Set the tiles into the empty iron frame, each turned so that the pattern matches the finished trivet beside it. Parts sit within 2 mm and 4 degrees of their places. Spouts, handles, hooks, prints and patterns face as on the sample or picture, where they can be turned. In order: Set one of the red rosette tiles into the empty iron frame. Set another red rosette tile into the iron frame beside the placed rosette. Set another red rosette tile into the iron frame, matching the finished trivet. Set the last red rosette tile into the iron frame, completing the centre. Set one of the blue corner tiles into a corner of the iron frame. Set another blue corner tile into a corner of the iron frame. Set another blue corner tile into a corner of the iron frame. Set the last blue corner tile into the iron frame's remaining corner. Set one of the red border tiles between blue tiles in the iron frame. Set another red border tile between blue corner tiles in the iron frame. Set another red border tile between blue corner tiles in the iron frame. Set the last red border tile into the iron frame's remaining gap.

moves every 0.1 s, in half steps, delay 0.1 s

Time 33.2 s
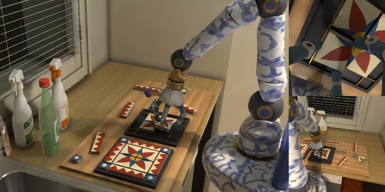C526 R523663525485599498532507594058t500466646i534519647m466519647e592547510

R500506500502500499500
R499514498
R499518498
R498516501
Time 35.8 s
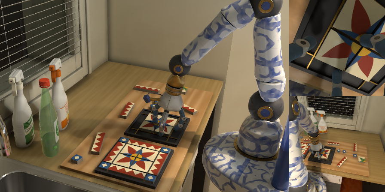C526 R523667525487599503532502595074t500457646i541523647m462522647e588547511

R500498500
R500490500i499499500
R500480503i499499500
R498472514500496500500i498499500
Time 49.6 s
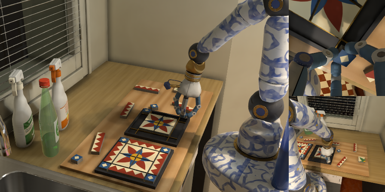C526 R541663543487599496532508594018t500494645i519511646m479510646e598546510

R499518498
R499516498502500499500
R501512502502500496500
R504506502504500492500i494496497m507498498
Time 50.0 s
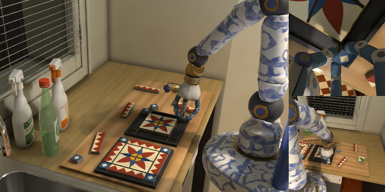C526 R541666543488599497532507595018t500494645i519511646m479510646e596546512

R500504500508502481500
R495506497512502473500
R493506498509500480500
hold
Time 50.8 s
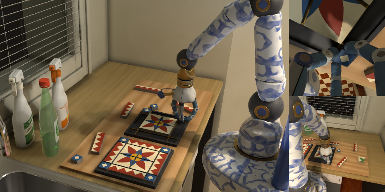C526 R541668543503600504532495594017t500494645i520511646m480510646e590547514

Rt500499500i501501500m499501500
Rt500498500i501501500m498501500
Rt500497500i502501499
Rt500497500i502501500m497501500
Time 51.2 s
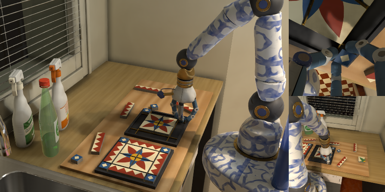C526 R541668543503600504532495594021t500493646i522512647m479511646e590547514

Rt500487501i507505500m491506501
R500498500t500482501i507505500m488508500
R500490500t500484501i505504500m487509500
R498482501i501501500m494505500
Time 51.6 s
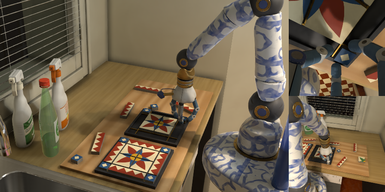C526 R541667543503600504532495594042t500478647i528516646m471516646e591547514

R493472508500496500500t500496500i498499500m501500500
R482468519500490500500i497498500m505497500
R466474540498478501500i496498500m506496500
R449484558498466501500m506497500
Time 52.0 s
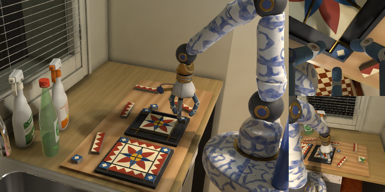C526 R538662545503600504527496596046t500472647i526515646m470517646e591547514

R432494575496456501500m505497500
R424502584496450501500
R425510583497452502500
R435514572498458501500
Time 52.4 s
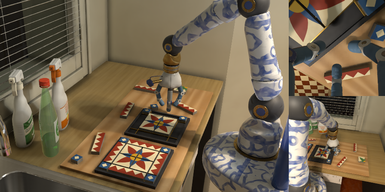C526 R524661561501600501495499600040t500472647i524514646m475514646e577552526

R453518553498468501500
R468518533498480501500e477522539
R485510517501490502500
hold
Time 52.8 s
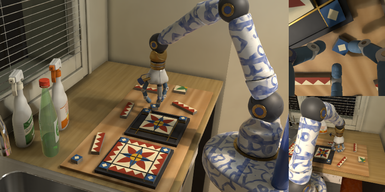C526 R515664570501600499476501597040t500472647i524514646m475514646e571557533

hold
hold
R500500500
R500506500
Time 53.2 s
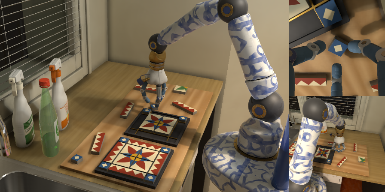C526 R514665571501600500474500597040t500472647i524514646m475514646e571557534

R500514500
R500518500
R500518500
R500516500t500505500i496498500m503498500
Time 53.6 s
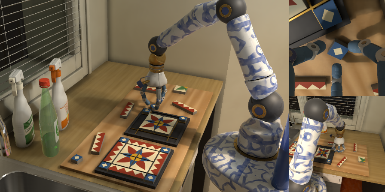C526 R514668571501600500474500597040t500472647i524514646m475514646e570558535

R500512500
Rt500505500i496498500m503498500
Rt500505500i496498500m504498500
Rt500505500i496498500
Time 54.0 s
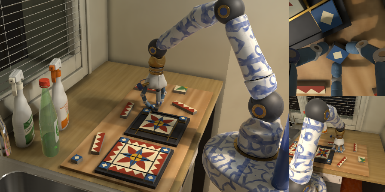C526 R514670571501600500474500597032t500477647i521512646m478512646e569559535

Rt500505500i501500500m500501500
Rt500505500i501500500m499501500
Rt500502499i496498498m504498499
R500502500t500504497i491495496m508495497
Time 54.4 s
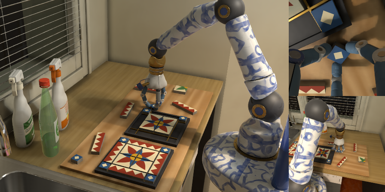C526 R514669571501600500474500597028t500483647i521512647m478513647e569559535

Ri491495497
Rt500504498m508496497
Rm507497498
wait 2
R502488499
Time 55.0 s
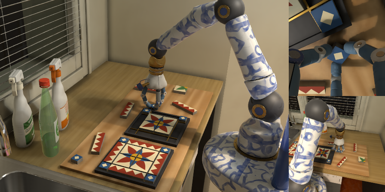C526 R514670571501600500474500597025t500483645i519510646m479511646e569559535

R500476497498498501500
R496464488498494501500
R490460477498486501500
R478462453497472502500
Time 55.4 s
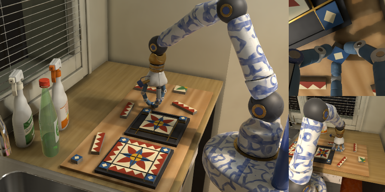C526 R514664569500600499471501596025t500483645i519510646m479511646e572556533

R470466430494460502500
R462480407491446502500
R455494395491438502500
R452502388490434500500
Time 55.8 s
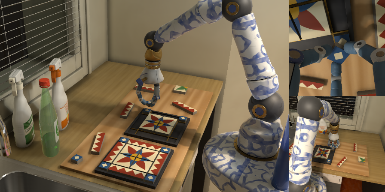C526 R507659553499600495442504581025t500483645i519510646m479511646e572555529

R452504388489434499500
R455510398489440499500
R461514413492448499500
R472516436494462499500
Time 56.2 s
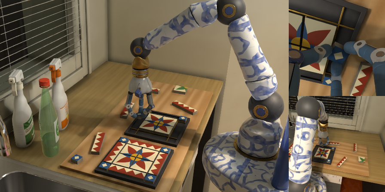C526 R498660531504599488412509546025t500483645i519510646m479511646e564558527

R482514458494476499500
R491510479497488500500t500503499i492497497m508497497
hold
hold
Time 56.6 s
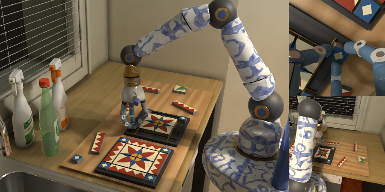C526 R494663523507599487406511531025t500483646i519510646m479511646e561560527

hold
hold
R501506502498500501500
R500514503496500501500
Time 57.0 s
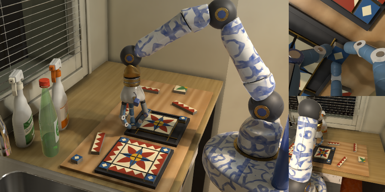C526 R494663523507599487406510531025t500483646i519510646m479511646e561560528

R500518503
R501518502500500500500
R501512502504500502500
R500506503509502505500
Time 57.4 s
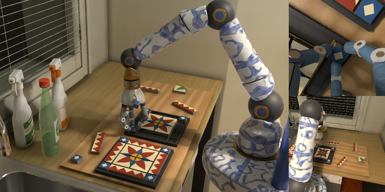C526 R494666523506599485406511531025t500483646i519510646m479511646e560561529

R502504499520502509500
R502504493527502512500
R502502496519500508500
hold
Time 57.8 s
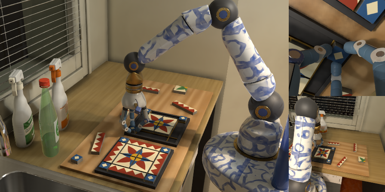C526 R494668523499600500406500533025t500483646i519510646m480510646e562558522

R501502502501500502500
hold
hold
R500500500t500502500i494498498m506498498
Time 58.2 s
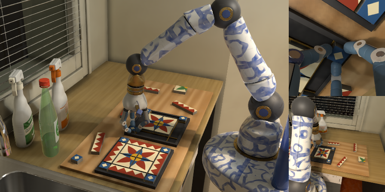C526 R494668523498600501406498533025t500483646i519510646m480510646e562558522

Rt500501500i498499500m502499500
R500500497t500499500i501500500m499500500
Ri501501500m499501500
Rt500498500i502501500m499501500
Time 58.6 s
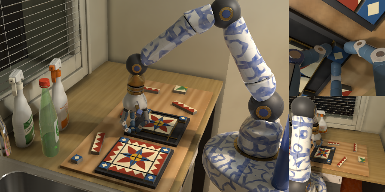C526 R494668523498600501406498533027t500482646i520510646m478511647e563558522

Rt500497500i503502500m499501500
Rt500492500i506504500m496503499
R500496500i506505500m496504499
R500486500t500494500i506505500m498502499
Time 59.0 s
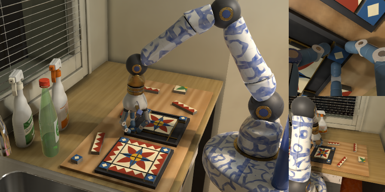C526 R494668523498600501406498533032t500478646i522511646m477512647e562558522

R496476498i501502500m501501500
R490470490i499500500
R474470474499502498500
R458472457499504498500
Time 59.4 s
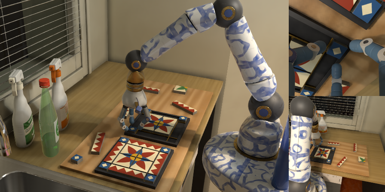C526 R493663522498600501406498533041t500473646i526515646m475514646e564557521

R440482441499506498500
R427492428500506500500
R418498420500506500500
R418500417500506500500
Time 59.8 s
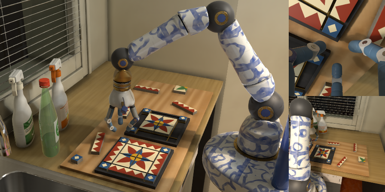C526 R480659508500600501407499537040t500473646i525514646m476514646e552564516

R418502417498508501500
R418504417498508501500
R422506421498506501500
R430510431498506501500
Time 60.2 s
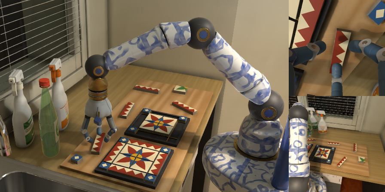C526 R462660490501600500409500542040t500473646i525514646m476514646e537578507

R445512447
R460514463500502500500
R477510477500502500500
R490506490
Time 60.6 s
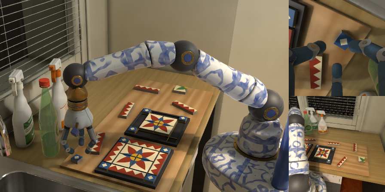C526 R453662480501600500410501544040t500473646i525514646m476514646e530589501

hold
hold
R500510500498506501500
R497520500498510501500
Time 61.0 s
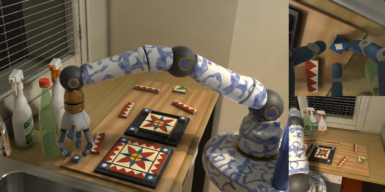C526 R451663479501600500411501545040t500473646i525514646m476514646e529591500

R497520500500508500500
R500516500
R500514500
R501514502t500502500i499499500m501499500
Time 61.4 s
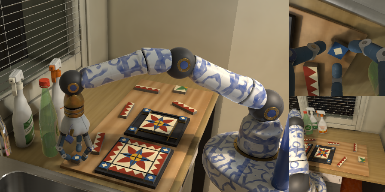C526 R451667479501600500413501549040t500473646i525514646m476514646e528593500

R500514500t500504500i497498500m503498500
R500508500
R500504500t500504500i497498500m503498500
Rt500504500i497498500m503498500
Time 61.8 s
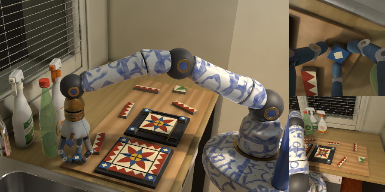C526 R451670479501600500413501549034t500476646i523513646m478513646e528593500

Rt500504500i497498500m503498500
Rt500504500i499500500m501500500
Rt500504500i501501500m499501500
Rt500504500
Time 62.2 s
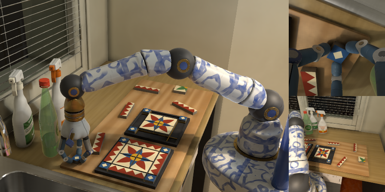C526 R451670479501600500413501549029t500481646i522512646m479512647e528593500

Rt500500499i498499500m502499500
Rt500503499i493496498m507496498
Rt500503498i491495497m509495497
hold
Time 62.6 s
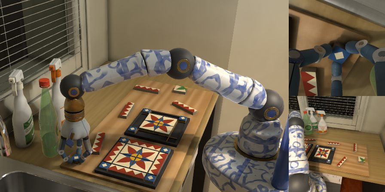C526 R451670479501600500413501549026t500483646i521511646m480511646e528593500

Ri493497497
R500496500
R500488500
R501478502t500503499
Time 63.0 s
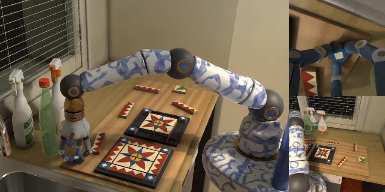C526 R451669479501600500413501549025t500483645i520510646m480510646e528593500

R511466504500494500500
R524460511500484500500
R550458521497468500500
R575462530496452498500e555418553
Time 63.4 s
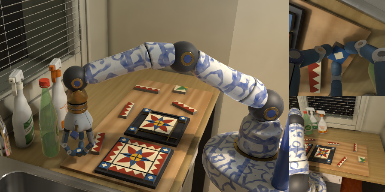C526 R454662480501600500409501542025t500483646i520510646m480510646e531588501

R599474541495438497500e567414562
R614490547495426494500
R624498550495422491500
R627500550495420491500
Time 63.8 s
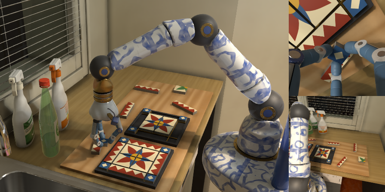C526 R479658490504600497401504489025t500483646i520510646m480510646e549566515

R625500551497420490500
R625500551500420490500
R627502550500420490500
R625504548500420490500
